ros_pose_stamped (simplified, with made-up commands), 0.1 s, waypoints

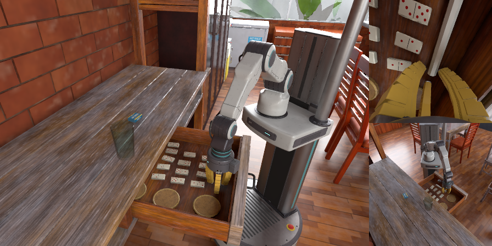R 515 208 14, 0 0 -100, -99 17 0, 34. Camera 926 692 646, -42 -75 -51, -87 49 1
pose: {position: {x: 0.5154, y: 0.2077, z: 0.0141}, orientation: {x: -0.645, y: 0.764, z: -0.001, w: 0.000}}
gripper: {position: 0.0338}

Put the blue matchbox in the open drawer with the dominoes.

pose: {position: {x: 0.5154, y: 0.2077, z: 0.0441}, orientation: {x: -0.645, y: 0.764, z: 0.000, w: 0.001}}
gripper: {position: 0.0325}
